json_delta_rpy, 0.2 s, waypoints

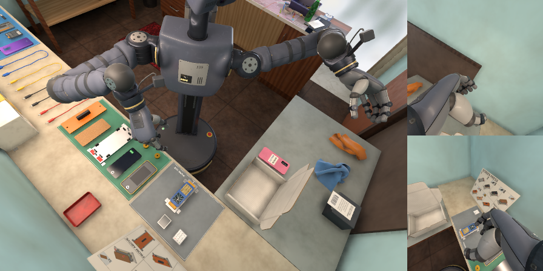R 468 -59 373, -23 49 -84, 97 10 -20, 39, tips 15 9 124, 15 83 125, 6 43 75, -10 41 66, -21 39 59. L 423 493 559, 91 1 -41, 0 -100 -4, 63, tips 15 -8 124, 21 -85 126, 4 -86 125, -12 -86 122, -27 -88 109. Base. Camera 777 10 958, -49 8 -87, -7 99 13

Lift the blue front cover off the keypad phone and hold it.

{"right": {"position": {"x": 1.0, "y": -8.0, "z": -42.6}, "rotation": {"roll": -9.2, "pitch": -7.1, "yaw": 10.1}, "grip": 0.35, "thumb": {"thumb_x": 0.0, "thumb_y": 1.0, "thumb_z": 0.0}, "index": {"index_x": 0.0, "index_y": -2.0, "index_z": 0.0}, "middle": {"middle_x": 0.0, "middle_y": 0.0, "middle_z": -0.1}, "ring": {"ring_x": 0.1, "ring_y": 0.2, "ring_z": 0.6}, "little": {"little_x": 0.3, "little_y": 0.0, "little_z": -0.2}}, "left": {"position": {"x": 36.9, "y": -0.9, "z": 34.6}, "rotation": {"roll": 9.0, "pitch": -10.0, "yaw": -10.3}, "grip": 0.61, "thumb": {"thumb_x": 0.0, "thumb_y": -6.0, "thumb_z": 0.0}, "index": {"index_x": 0.0, "index_y": 3.0, "index_z": 0.0}, "middle": {"middle_x": 0.0, "middle_y": 2.0, "middle_z": 0.0}, "ring": {"ring_x": 0.0, "ring_y": 2.0, "ring_z": 0.0}, "little": {"little_x": -0.2, "little_y": 1.6, "little_z": 0.4}}}
